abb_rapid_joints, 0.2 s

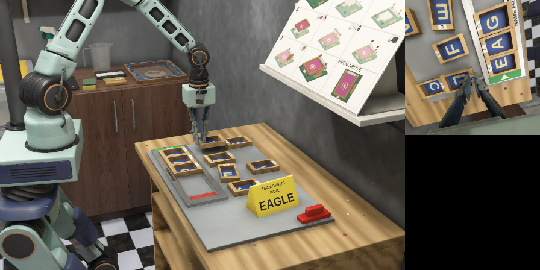R joints -40 33 -29 110 23 42 78, 477 136 66, 2 1 -100, -99 -16 -2, 11. Torso joints 378. Camera 256 -1281 723, 15 90 -41, 99 -16 0
MoveAbsJ [-39.6,32.7,-28.5,109.6,23.0,42.2,78.4], vmax, fine, tool0;
g_MoveTo 10.9;
Set_torso [378.1];

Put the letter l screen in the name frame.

MoveAbsJ [-38.4,30.6,-28.1,108.7,20.8,45.1,74.0], vmax, fine, tool0;
g_MoveTo 6.8;
